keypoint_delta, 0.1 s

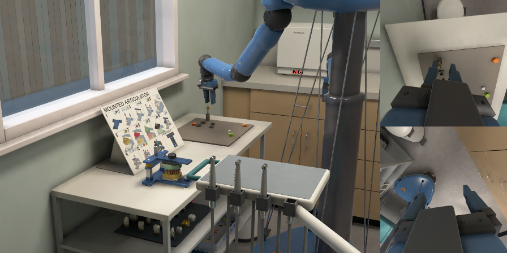R 771 650 2658, 0 100 0, 82 0 57, 94. L 104 644 2599, 12 98 13, 75 0 -66, 31. Base. Camera 1563, 0 29 96, 100 1 0

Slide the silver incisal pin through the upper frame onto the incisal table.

R500500500 L495503500 B500500500
